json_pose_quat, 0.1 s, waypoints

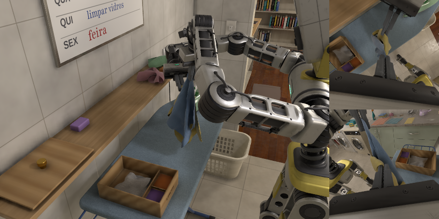R 508 -12 1183, -44 80 -41, 88 48 0, 2. L 451 45 1261, 19 -25 -95, -77 -64 2, 2. Base. Camera 236 941 1653, 30 -81 -50, -94 -33 -2
{"right": {"position": [0.508, -0.012, 1.183], "rotation": [0.467, -0.430, -0.721, -0.277], "gripper": 0.002}, "left": {"position": [0.451, 0.045, 1.261], "rotation": [0.077, 0.895, -0.417, 0.139], "gripper": 0.002}, "base": [0.000, 0.000, 0.000]}

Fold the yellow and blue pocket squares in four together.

{"right": {"position": [0.510, -0.013, 1.181], "gripper": 0.000}, "left": {"gripper": 0.004}}
